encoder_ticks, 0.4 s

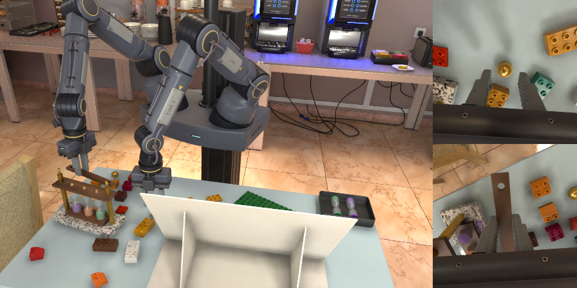R joints 0 49 2 95 -34 41 -60, 500 -179 108, 0 0 -100, -100 2 0, 19. L joints -21 61 -11 97 -21 29 57, 465 74 50, 0 0 -100, -39 92 0, 38. Torso joints 525. Base. Camera 1158 632 742, -78 -39 -48, -46 89 3
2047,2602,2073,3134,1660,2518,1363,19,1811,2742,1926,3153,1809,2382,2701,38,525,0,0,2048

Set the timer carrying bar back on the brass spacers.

2000,2589,2131,3004,1697,2686,1301,0,1811,2742,1926,3153,1809,2382,2701,38,525,0,0,2048
